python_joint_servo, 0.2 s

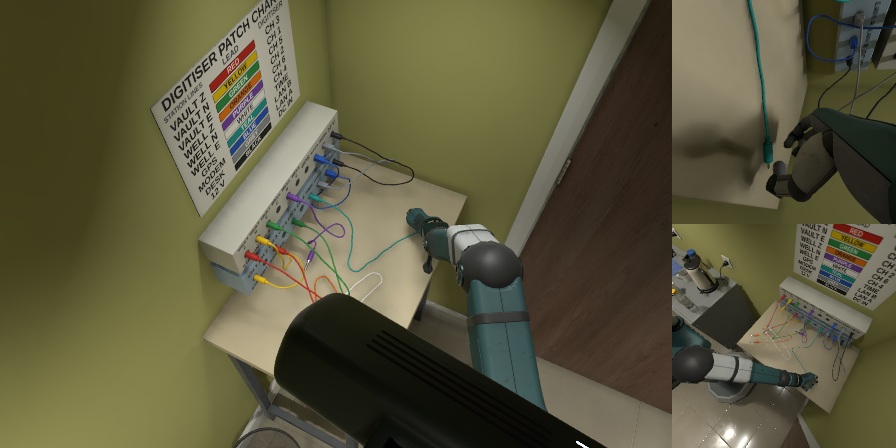R joints -30 64 82 -20 -57, 697 338 875, 64 -21 -73, 32 95 0, 13, tips 17 27 107, 17 67 108, 6 43 74. Torso joints 713. Base. Camera -99 179 2004, 49 29 -82, 45 -89 -4
arm.servo_j([-0.516, 1.114, 1.436, -0.354, -0.992])
arm.gripper.move(0.013)
arm.move_thumb(0.017, 0.027, 0.107)
arm.move_index(0.017, 0.067, 0.108)
arm.move_middle(0.006, 0.043, 0.074)
torso.move(0.713)
base.move(0.000, 0.000, 0.000)

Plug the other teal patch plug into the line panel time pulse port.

arm.servo_j([-0.516, 1.147, 1.416, -0.368, -0.993])
arm.gripper.move(0.014)
arm.move_middle(0.006, 0.044, 0.074)
